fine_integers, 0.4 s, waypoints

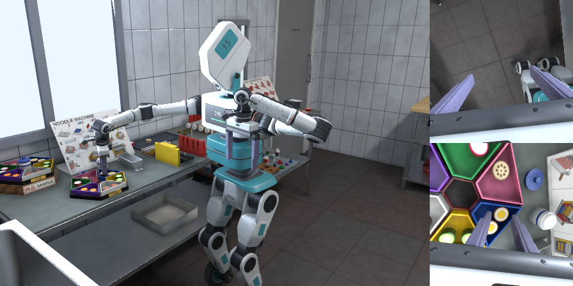R 576 -393 922, -9 -32 -94, -27 -91 33, 45. L 300 319 1106, 0 0 -100, 0 -100 0, 128. Base. Camera 1223 1250 1626, -61 -72 -32, -76 65 0
57623,-39311,92157,27804,-3974,-626,4488,30047,31941,110587,-31412,0,-1,12800,0,0,0

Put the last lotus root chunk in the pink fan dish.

52120,-43563,97248,28206,-4091,-569,4488,30027,31940,110592,-31412,3,-2,12800,-4,2,0
